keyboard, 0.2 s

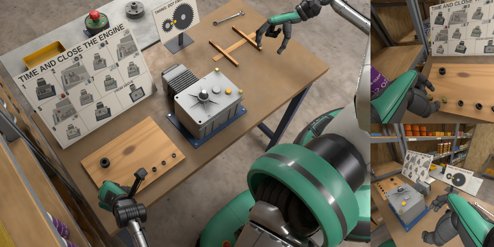R 296 819 782, -25 82 -52, -90 1 44, 57, tips 15 11 124, 24 82 125, 6 83 126, -10 40 66, -22 39 59. L -191 960 323, 16 91 39, 93 0 -37, 14, tips 15 -26 124, 15 -67 126, 6 -43 74, -10 -40 66, -21 -39 59. Base. Camera 1926, 0 87 50, 100 0 0

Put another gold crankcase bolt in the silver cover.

L> d2 f6 w4 x1
